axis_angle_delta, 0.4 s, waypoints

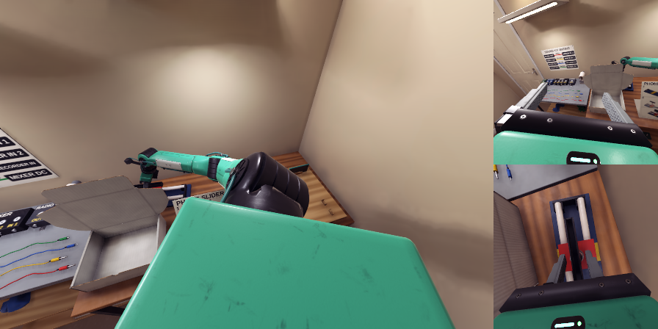R 714 -509 142, 39 16 -91, 37 -93 0, 38. L 483 194 649, 72 -64 -27, -69 -61 -39, 110. Base. Head -78 45. Camera 73 -80 851, 15 -69 -71, -98 -21 0

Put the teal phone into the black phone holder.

right position: -0.1 0.1 1.1; rotation: 0.43 0.32 0.84 0.6
left position: -0.1 0.0 0.0; rotation: -0.38 -0.92 -0.06 0.1
base: 0.0 0.0 0.0
